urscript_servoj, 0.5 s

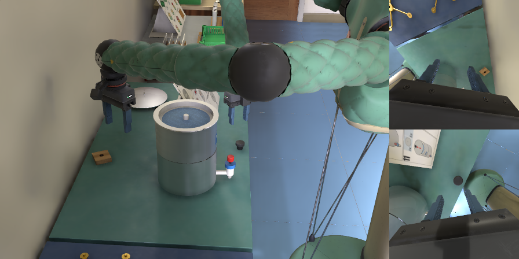R joints 102 38 -134 135 -111 58 157, 487 -136 139, 0 0 -100, -84 -55 0, 52. L joints 107 44 -115 94 101 -76 -79, 845 272 343, 0 0 -100, 82 -58 0, 67. Torso joints 733. Base. Camera 550 1469 1058, 5 -85 -52, -100 -6 0
servoj([1.7742, 0.6605, -2.3325, 2.3530, -1.9442, 1.0161, 2.7333]) # right
rq_move(135) # right
servoj([1.8723, 0.7710, -2.0102, 1.6429, 1.7667, -1.3289, -1.3854]) # left
rq_move(101) # left
set_torso([0.733])
set_base([0.000, 0.000, 0.0000])

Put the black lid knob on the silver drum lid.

servoj([1.5945, 0.6750, -2.3354, 2.2771, -2.1110, 1.0133, 2.7238]) # right
servoj([1.8813, 0.7685, -2.0215, 1.6432, 1.7740, -1.3242, -1.3870]) # left
set_torso([0.731])
set_base([0.000, 0.000, 0.0001])
